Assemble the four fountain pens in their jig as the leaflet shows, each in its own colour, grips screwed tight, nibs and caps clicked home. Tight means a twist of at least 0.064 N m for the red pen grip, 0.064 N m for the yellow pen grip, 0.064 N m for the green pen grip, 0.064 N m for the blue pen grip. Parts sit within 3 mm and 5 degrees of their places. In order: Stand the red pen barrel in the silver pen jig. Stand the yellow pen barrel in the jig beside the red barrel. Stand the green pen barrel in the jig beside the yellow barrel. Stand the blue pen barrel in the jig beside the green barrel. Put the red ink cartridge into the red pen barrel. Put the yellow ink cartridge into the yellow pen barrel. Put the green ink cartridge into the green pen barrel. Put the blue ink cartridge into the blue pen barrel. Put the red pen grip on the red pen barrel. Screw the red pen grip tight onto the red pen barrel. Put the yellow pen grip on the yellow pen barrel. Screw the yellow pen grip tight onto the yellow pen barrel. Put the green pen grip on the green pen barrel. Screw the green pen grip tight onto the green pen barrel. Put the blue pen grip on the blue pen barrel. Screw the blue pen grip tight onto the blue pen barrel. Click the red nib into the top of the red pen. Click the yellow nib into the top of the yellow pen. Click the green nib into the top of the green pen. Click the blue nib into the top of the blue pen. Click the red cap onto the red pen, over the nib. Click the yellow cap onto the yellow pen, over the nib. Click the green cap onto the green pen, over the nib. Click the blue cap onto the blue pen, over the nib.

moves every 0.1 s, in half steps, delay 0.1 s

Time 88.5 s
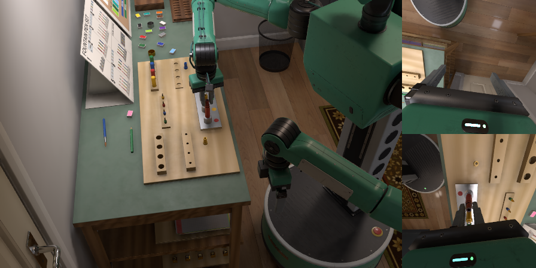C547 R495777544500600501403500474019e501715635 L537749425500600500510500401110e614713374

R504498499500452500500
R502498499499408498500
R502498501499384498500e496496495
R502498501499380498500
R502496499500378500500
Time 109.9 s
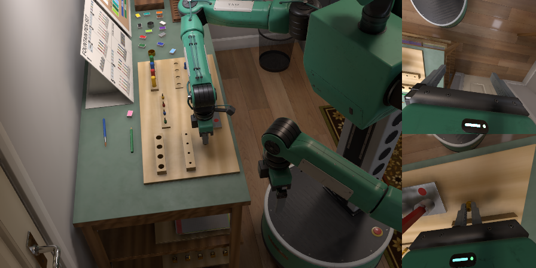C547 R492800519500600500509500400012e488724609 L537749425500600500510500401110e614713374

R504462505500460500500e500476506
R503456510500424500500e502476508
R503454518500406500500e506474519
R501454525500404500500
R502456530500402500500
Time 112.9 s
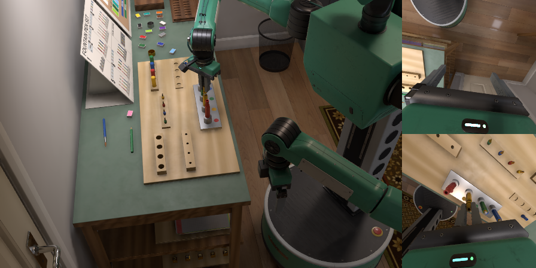C547 R494775559500600500423500564012e514714649 L537749425500600500510500401110e614713374

R502508499
R502506501
R502504501
R502502499
hold
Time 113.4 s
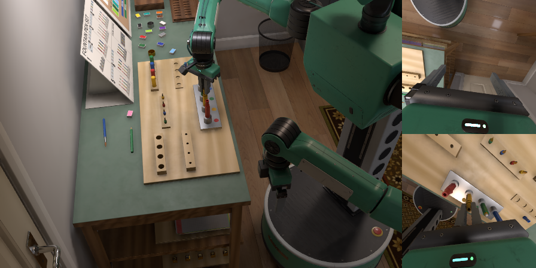C547 R494777559500600500423500564012e513714649 L537749425500600500510500401110e614713374

hold
hold
R502500501500546500500
R502500501501594502500
R502502501502614501500e496498495
R502502499502616499500
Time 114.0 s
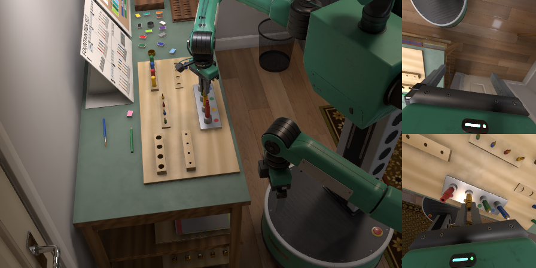C547 R494777559500600500447500585012e513714649 L537749425500600500510500401110e614713374

R502502501502616499500
R502500501502616501500
R502500501502614501500
R502502501502616501500
R502502501502616501500
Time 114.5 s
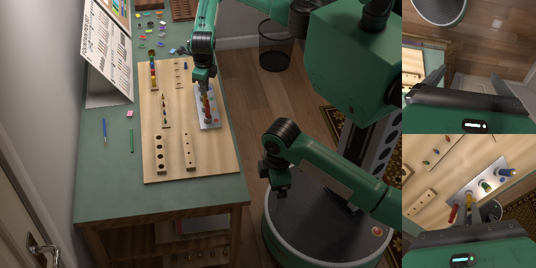C547 R494777558500600500548500588012e513715648 L537749425500600500510500401110e614713374

R502500501502616499500
R502500501502616499500
R502502501502616501500
R502502501502616501500
R502502501502616501500
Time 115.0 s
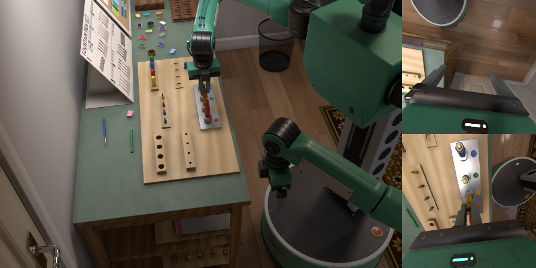C547 R494777558500600500600500502012e513716649 L537749425500600500510500401110e614713374

R502500501500616500500
R502500501500616500500
R502502501502616499500
R502502501502616499500
R504500501502614501500
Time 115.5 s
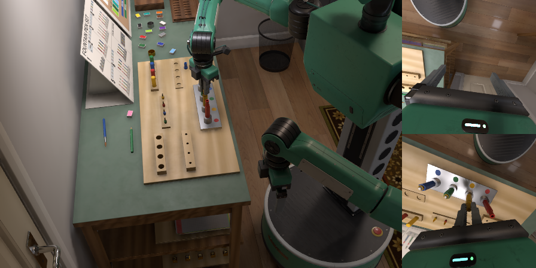C547 R494777559500600500550500414012e513716649 L537749425500600500510500401110e614713374

R504500501502614501500
R502502501502616499500
R502502501500616500500
R502500501500616500500
R502500501502614499500
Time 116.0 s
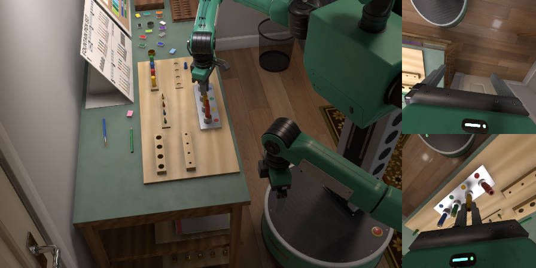C547 R494777559500600500450500413012e513717649 L537749425500600500510500401110e614713374

R502502501502616499500
R502502501502610501500
R502500501502568501500
R502500501502526499500
hold
